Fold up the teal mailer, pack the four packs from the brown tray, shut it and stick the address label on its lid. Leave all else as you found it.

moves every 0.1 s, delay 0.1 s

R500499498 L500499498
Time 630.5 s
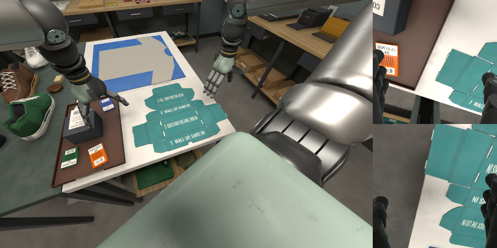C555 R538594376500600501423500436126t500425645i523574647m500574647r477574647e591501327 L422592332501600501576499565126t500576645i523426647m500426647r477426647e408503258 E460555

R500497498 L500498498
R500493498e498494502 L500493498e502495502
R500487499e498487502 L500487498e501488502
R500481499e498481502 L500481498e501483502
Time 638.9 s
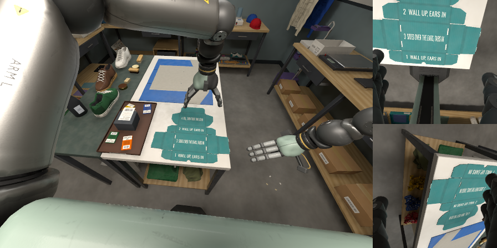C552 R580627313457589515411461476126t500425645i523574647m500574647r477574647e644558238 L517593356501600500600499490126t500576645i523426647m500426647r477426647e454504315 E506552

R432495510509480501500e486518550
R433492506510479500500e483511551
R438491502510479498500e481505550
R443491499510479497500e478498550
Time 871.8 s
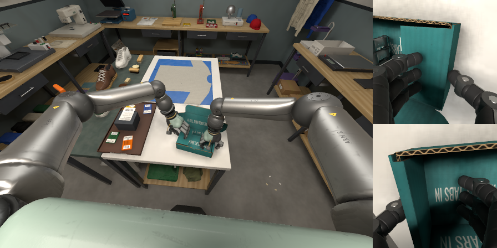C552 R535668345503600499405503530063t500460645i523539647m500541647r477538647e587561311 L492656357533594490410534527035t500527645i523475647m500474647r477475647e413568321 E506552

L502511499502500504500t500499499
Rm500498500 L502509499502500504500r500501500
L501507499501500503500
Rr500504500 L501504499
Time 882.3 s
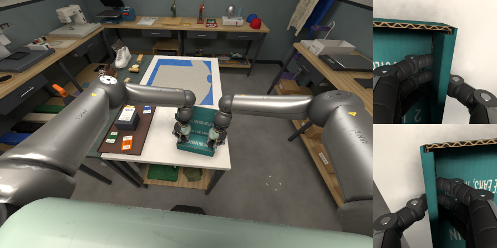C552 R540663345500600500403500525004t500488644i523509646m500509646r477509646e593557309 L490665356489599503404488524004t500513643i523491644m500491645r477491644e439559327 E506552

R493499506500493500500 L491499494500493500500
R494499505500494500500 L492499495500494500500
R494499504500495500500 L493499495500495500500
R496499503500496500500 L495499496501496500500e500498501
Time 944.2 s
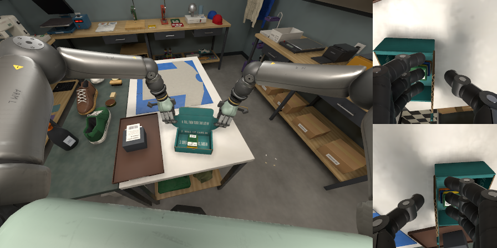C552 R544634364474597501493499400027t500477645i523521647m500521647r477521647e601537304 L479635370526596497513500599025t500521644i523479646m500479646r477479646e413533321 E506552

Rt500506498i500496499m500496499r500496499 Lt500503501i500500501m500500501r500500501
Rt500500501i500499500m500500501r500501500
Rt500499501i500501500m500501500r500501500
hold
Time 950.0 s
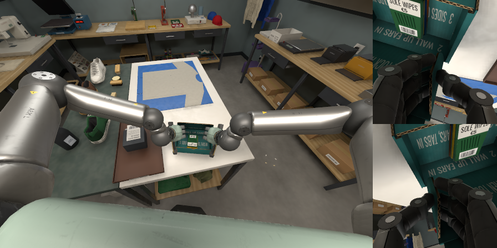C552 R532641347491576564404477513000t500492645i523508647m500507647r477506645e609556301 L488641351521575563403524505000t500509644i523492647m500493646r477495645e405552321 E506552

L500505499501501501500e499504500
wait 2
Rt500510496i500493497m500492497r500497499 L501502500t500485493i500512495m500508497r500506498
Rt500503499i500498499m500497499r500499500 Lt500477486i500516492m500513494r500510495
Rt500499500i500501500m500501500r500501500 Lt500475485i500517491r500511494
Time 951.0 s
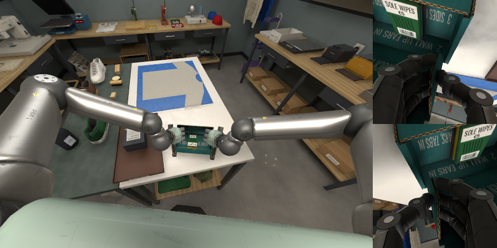C552 R532642346491574566403478511001t500490645i523510647m500509647r477507646e610558299 L488642350522573565403523506000t500508643i523492647m500493646r477495645e405554320 E506552

Rt500493499i500506500m500507500r500507500
Rt500488499i500509500m500510500r500511501
Rt500484499i500511500m500511500r500513501
Rt500482499i500512500m500512500r500514501
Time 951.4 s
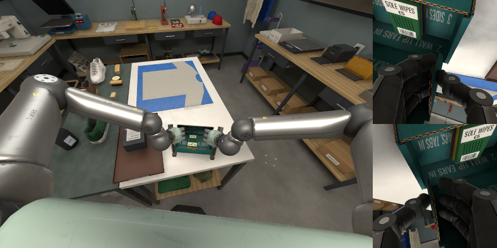C552 R532642346491575566403478511013t500484645i523515647m500514647r477513646e610558299 L488642350522573565403523506000t500508643i523492647m500493646r477495645e405554320 E506552

Rt500481499i500512500m500512500r500515500
Rt500484499i500512500m500512500r500518500
Rt500491501i500512500m500512500r500516500
Rt500494501i500512500m500512500r500515500
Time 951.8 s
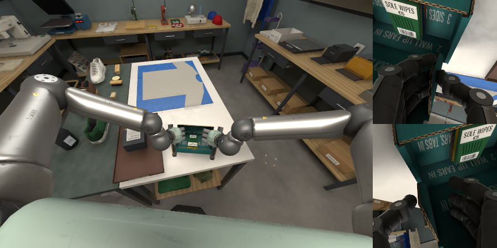C552 R532642346491575566403478511047t500464644i523529647m500528647r477530647e610558299 L488642350522573565403523507000t500508643i523493647m500493646r477494646e405554320 E506552

Rt500494501i500512500m500512500r500516499
Rt500492501i500512500m500512500r500517499
Rt500492500m500509499r500515498
Rm500506500r500511499
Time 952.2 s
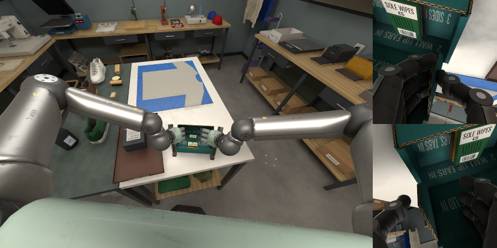C552 R532642346491575566403478511068t500456645i523543647m500542647r477549646e610558299 L488642350522573565403523507000t500508643i523493647m500493646r477494646e405554320 E506552

Rm500503500r500506499
R500498498r500502500
R501492491501500500500r500499500
R502484482r500497501e499490502
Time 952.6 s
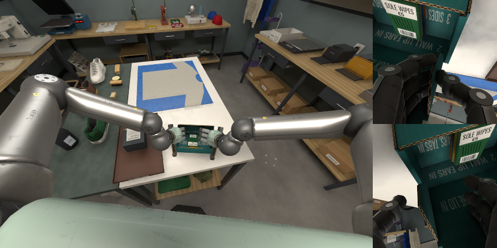C552 R532642346491575566403478511079t500451645i523547647m500548647r477558645e610558299 L488642350522573565403523507000t500508643i523493647m500493646r477494646e405554320 E506552

R503477475500499499500r500493501 Lt500477487i500518491m500514493
R507476474499497498500r500492501
R516484484497492496500r500493501e524484483
R526493495494485494500e543485461
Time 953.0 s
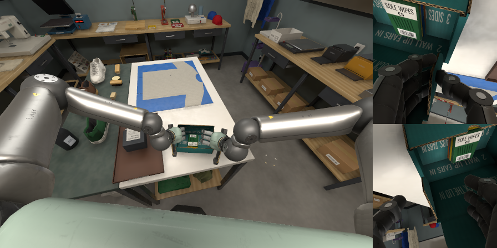C552 R534634337490574566403479509079t500451645i523547647m500548647r477552646e611553299 L488642350522573565403523507000t500508643i523493646m500493646r477494646e405554320 E506552

R530498502493481493500r500498500
R536500507493476491500
R539502512492472490500
R533501518491470490500
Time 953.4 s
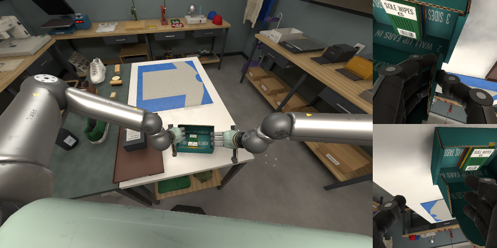C552 R546633337482582554402490483080t500450645i523547647m500548647r477548647e628548282 L488642350522573565403523507000t500508643i523493646m500493646r477494646e404554320 E506552

R523498522491470489500
R510495529491470488500e481481526
R500492533490470488500
R496490535490470488500
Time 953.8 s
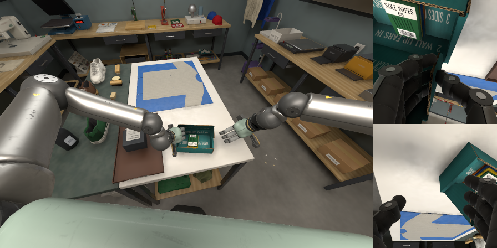C552 R556632346477591533418500443080t500450645i523547647m500548647r477548647e629543280 L488642350521573565403523506000t500508643i523493646m500493646r477494646e404554321 E506552

R495490535490470488500
R495490534491470488500
R493490534491470489500
R484493530492473489500
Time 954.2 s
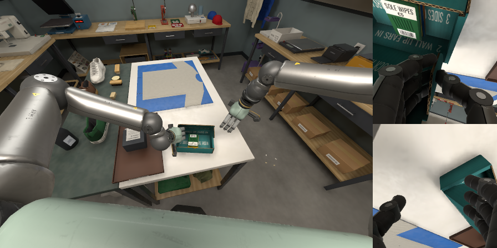C552 R556628359482598512446501416080t500450645i523547647m500548647r477548646e610534298 L488642350522573565403523507000t500508643i523494646m500493646r477494646e405553320 E506552

R471495525494478491500
R458499516496484493500
R450502507497490496500e437501518
R448504502498493497500e441501512
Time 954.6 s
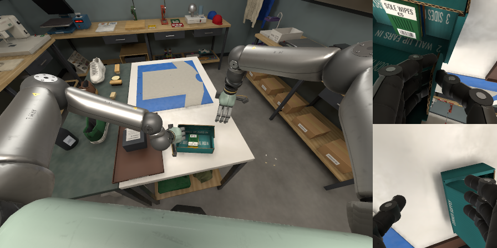C552 R544626371495600496482495402080t500450645i523547647m500548647r477548646e582531312 L488642349522573565403523507000t500508643i523494646m500493646r477493646e405553320 E506552

R450504502499495498500
R457505497500497499500
R463504493500498499500
R473503491
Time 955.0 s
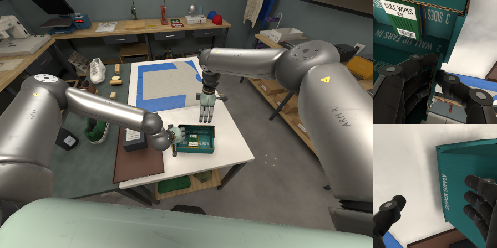C552 R523629372499600493490493401080t500450645i523547647m500548647r477548646e560533315 L488642349522573565403523507000t500508643i523494646m500493646r477493646e405554320 E506552

R481503491 L500503499
R491504490 L499505496503500503500i500516491m500515492r500514493
R497505488 L498508493507500504500
R500505488 L498510492508499504500
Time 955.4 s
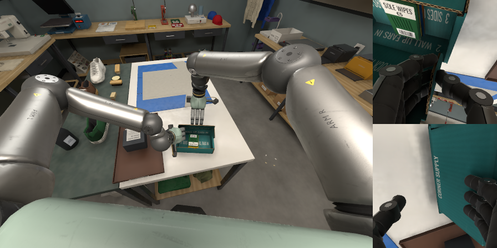C552 R514630368500600493491493401080t500450645i523547647m500548647r477548646e555534316 L488643349521572566403522507000t500508643i523494646m500493646r477492646e406554320 E506552

R500504489 L499509493508497504500e515521505
R500503491 L500508494507498502500e515513504
R500502493 L499506495505499501500e510503505
Le505499503
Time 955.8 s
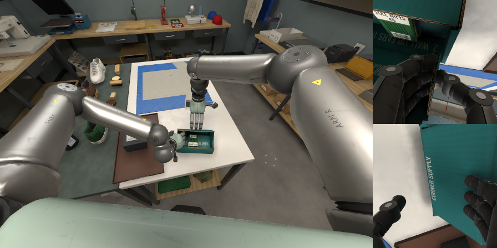C552 R513633364500600493491493401080t500450645i523547647m500548647r477548646e558535316 L488646347517564575402517507000t500508643i523494646m500493646r477493646e411561322 E506552

R501500498 L499503498e502498502
Le501498502
hold
hold
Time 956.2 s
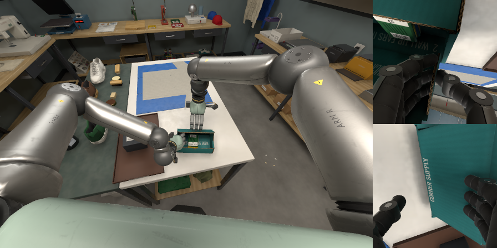C552 R513633363500600493491493401080t500450645i523547647m500548647r477548646e559535316 L487646347516562577402517507000t500508643i523495646m500493646r477492646e413562322 E506552

hold
Rt500494502
Rt500496502
Rt500495502
Rt500494501
Rt500493500
Rt500492500
Rt500492500
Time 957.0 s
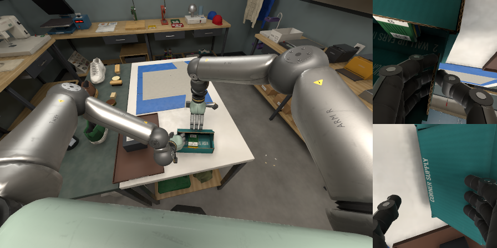C552 R513633363500600493491493401088t500442647i523547647m500548647r477548646e559535316 L487646347516562577402517507000t500508643i523495646m500493646r477492646e413561322 E506552

Rt500492499
Rt500492499
Rt500492498
Rt500492498
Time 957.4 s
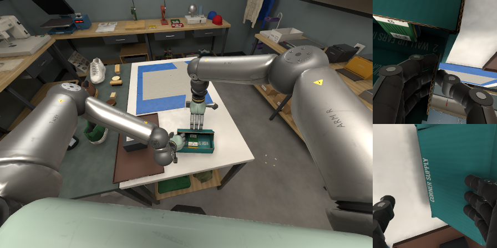C552 R513633363500600493491493401097t500433646i523547647m500548647r477548646e559535316 L487646347516562577402517507000t500508643i523495646m500493646r477492646e413562322 E506552

Rt500493498
Rt500493498
Rt500494498
Rt500494498 Lt500478488i500515492r500515493
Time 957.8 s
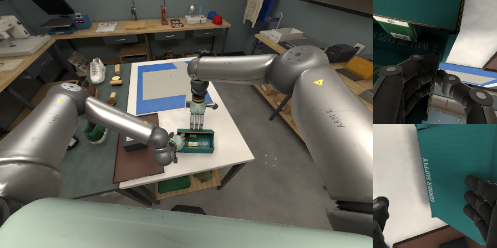C552 R513633363500600493491493401105t500425644i523547647m500548647r477548646e559535316 L487646347516562577402517507000t500508643i523495646m500493646r477492646e413562322 E506552

R501500498t500494497
Rt500494497
Rt500494497
hold
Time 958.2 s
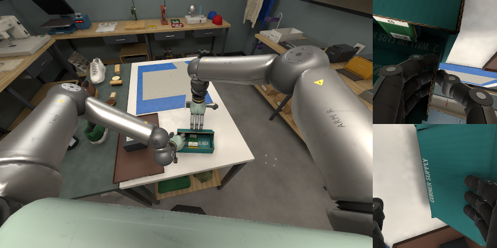C552 R513634363500600493491493401112t500418642i523547647m500548647r477548646e559535316 L487646347516562577402517507000t500508643i523495646m500493646r477492646e413562322 E506552

Rt500496498
Rt500498499 Lt500488495i500508496m500508497r500508497
L498502499t500501500i500501500m500501500r500501500
L497502499i500499500m500499500r500499500
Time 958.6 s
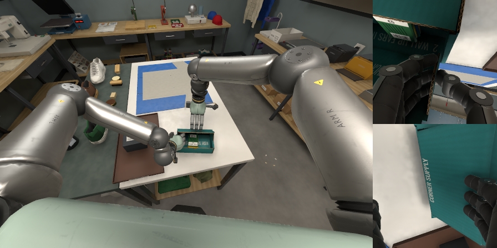C552 R513634363500600493491493401117t500413639i523547647m500548647r477548646e559535316 L487646347516562577402517507000t500508644i523494646m500493646r477492646e413562322 E506552

hold
Rt500501500 Lt500500499i500498499m500499499r500501499
L500500499t500501500i500498500r500501499
Lt500505500i500494500m500495500r500497499
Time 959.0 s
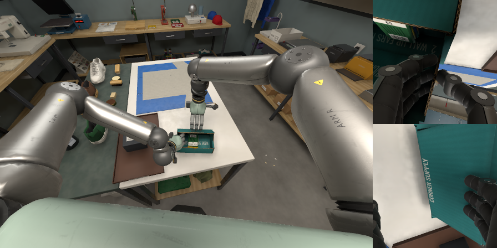C552 R513634363500600493491493401117t500413639i523547647m500548647r477548646e559535316 L487647347516563576402517507001t500510644i523494646m500491646r477489647e413561322 E506552

Lt500510501i500490501m500490501r500493500
L502498494498500500500i500491501m500491501r500492500
L502497487493501500500t500506501i500493501m500495501r500495501
L500496479488501500500m500498500r500498500
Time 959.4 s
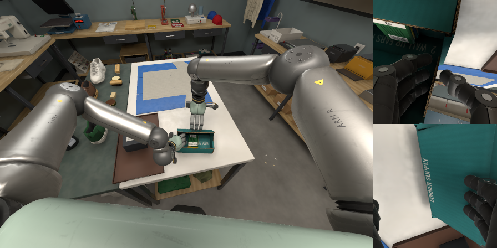C552 R513633363500600493491493401116t500414639i523547647m500548647r477548646e559535315 L487647346516564575402516507016t500517644i523485646m500484646r477483646e411562321 E506552

L499493475484500501500e501517496
L494494475480500502500e499487504
L488497480475502502500e480467498
L482501488471505501500e458472486
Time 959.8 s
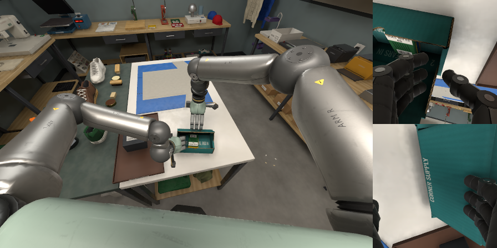C552 R513633363500600493491493401116t500414639i523547647m500548647r477548646e559535315 L486645336516579559402517504020t500519645i523482647m500482647r477482646e408566319 E506552

L478503497470508499500e455485478
L481505507473509492500r500501500e457501472
L491507516478508483500e462509471
L499509521484506478500
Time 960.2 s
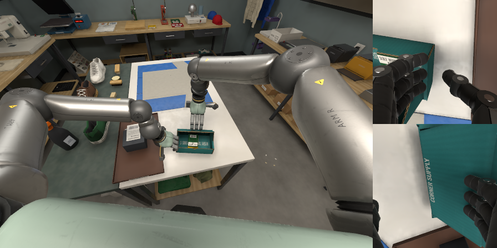C552 R513633363500600493491493401116t500414639i523547647m500548647r477548646e559535316 L478647333520595524402520506020t500519645i523482647m500482646r477481646e391560311 E506552

L504508523489503476500
L506508520493502478500
L506506516495501482500
L504504510496500489500
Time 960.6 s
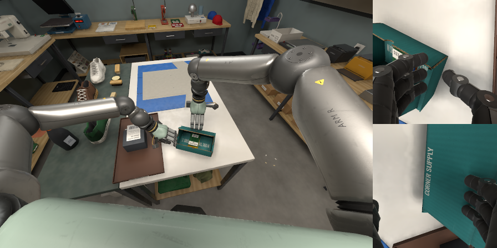C552 R513633363500600493491493401116t500414639i523547647m500548647r477545646e560535316 L479651342554584500416554505020t500520645i523482647m500482646r477483646e382565302 E506552

Lr500498501
L502500500500500499500
hold
L501499498
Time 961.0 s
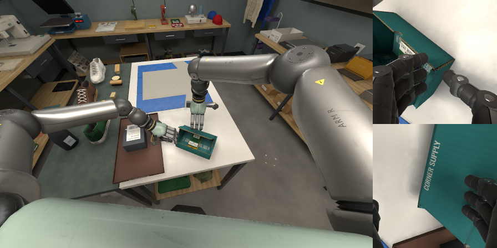C552 R513633363500600493491493401116t500414639i523547647m500548647r477545646e560535315 L479652345562578497422562504020t500520645i523482647m500482646r477483647e382568301 E506552

hold
hold
L502499498r500498500
hold
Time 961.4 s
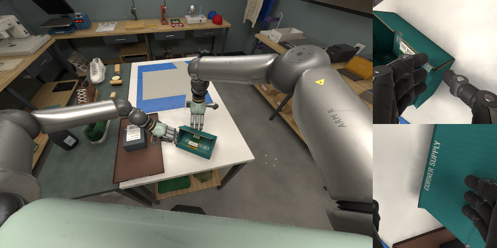C552 R513633363500600493491493401116t500414639i523547647m500548647r477546646e560535315 L479652345562578497422562504020t500520645i523482647m500482646r477482647e382568301 E506552

hold
hold
R499499498 L500499498 B500500499
R496499497500499500500 L497499496500499500500 B502501496
R492500495500498500500 L494499494500498500500 B503501491
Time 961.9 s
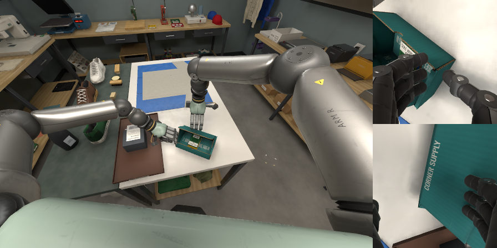C552 R513633363500600493491493401116t500414639i523547647m500548647r477546646e559535315 L479652345562578497422562503020t500520645i523482647m500482646r477482647e381568301 E506552

R489500495501497500500 L491500493500498500500 B505502487
R487500494501497500500 L488500491500497500500 B506502484
R485500493500497500500 L487499489500496500500 B507503481
R483500492500496500500 L487499488500496501500 B508503480
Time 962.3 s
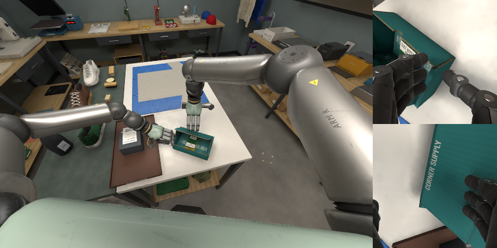C552 R508633362500600493495493400116t500414639i523547647m500548647r477546646e556535316 L475652342562578500422562501020t500520645i523482647m500482646r477482647e377567297 E506552

R484499491500496500500 L487499487500496501500 B508503480
R485499492500496500500 L488500488500497500500 B507502482
R488499493500497501500 L490500489500497500500 B506502484
R491499493501498501500 L493499491 B505501487
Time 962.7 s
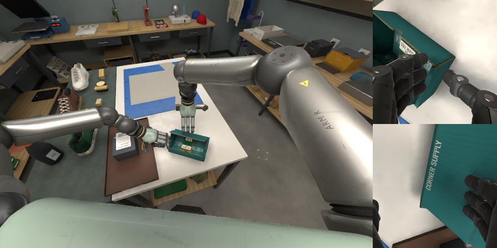C552 R500633358501600492501492400116t500414639i523547647m500548647r477547646e551535315 L469652337562578503422562496020t500520645i523482647m500482646r477481647e372566289 E506552

R495499495501499500500 L496499494500499500500 B503501492
R498500497500499500500 L499499496 B501500497
Lr500499500
Lr500500499
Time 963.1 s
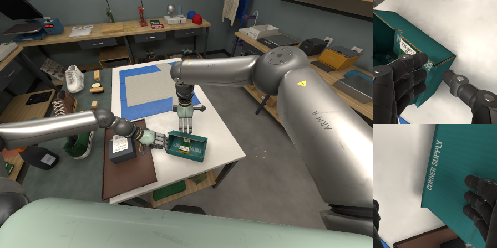C552 R498633357500600493503493400116t500414639i523547647m500548647r477547646e549535315 L467652335562578505422562494020t500520645i523482647m500482646r477481647e370565287 E506552

Lr500500499
Lr500500501
Lr500500501
hold
hold
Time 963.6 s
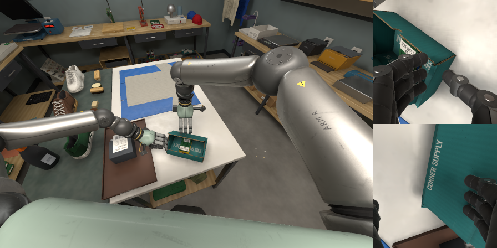C552 R498633357500600493503493400116t500414639i523547647m500548647r477547646e549535315 L467652335562578504422562494020t500520645i523482647m500482646r477482647e370565287 E506552

hold
L501499503500504500500
L501499507500508500500
L502499512500511501500r500499500
L502499513500513501500
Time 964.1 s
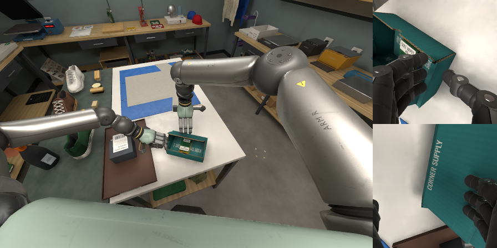C552 R498633357500600493503493400116t500414639i523547647m500548647r477547646e549535315 L467652337562578501422562499020t500520645i523482647m500482646r477482647e371566289 E506552

L503499515500514500500
L503500514500514500500
L504502510501511501500
L506504506501507501500
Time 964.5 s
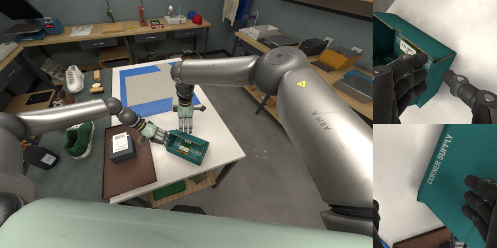C552 R498633357500600493503493400116t500414639i523547647m500548647r477545646e549535315 L467652342561578488423562515020t500520645i523482647m500482646r477482646e378566298 E506552

L506506502
L504507499
L502508498
L501509499m500500501
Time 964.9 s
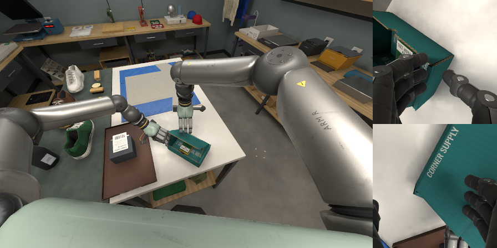C552 R498633357500600493503493400116t500414639i523547647m500548647r477546646e549535315 L469655344560579485424562520020t500520645i523482647m500482646r477482647e382566301 E506552

L501507499
hold
hold
Lm500502500
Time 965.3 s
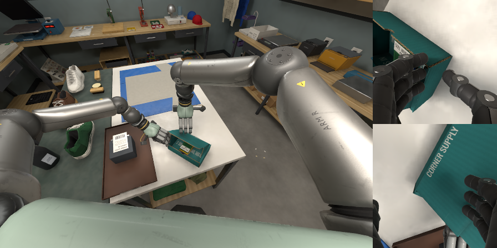C552 R498633358500600493503493400116t500414639i523547647m500548647r477546646e549535316 L469656344561578485424562520022t500520645i523482647m500480647r477479647e382568302 E506552

Lr500503501
Li500510499r500504500
Li500516494
Li500516493
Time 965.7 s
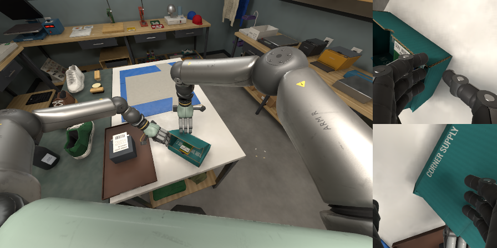C552 R498633358500600493503493400116t500414639i523547647m500548647r477546646e549535315 L469656344561578485425563520022t500520645i523484647m500480647r477479647e382568302 E506552

L502505498499500502500i500515493
Li500511493
Li500508494
hold
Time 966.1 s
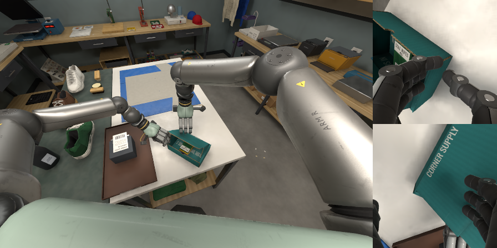C552 R498633358500600493503493400116t500414639i523547647m500548647r477546646e549535315 L469656344561578485425563520021t500520645i523502639m500480647r477479647e382568302 E506552

hold
hold
hold
R502500498500503500500
R503501496500507500500
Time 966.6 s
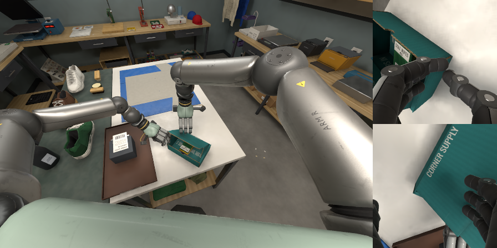C552 R498633358500600493503493400116t500414639i523547647m500548647r477546646e549535316 L469656344561578485425563520021t500520645i523507635m500480647r477479647e382568302 E506552

R504502494500510500500
R504503493501512500500
R504504493501514500500
R503505492501515500500
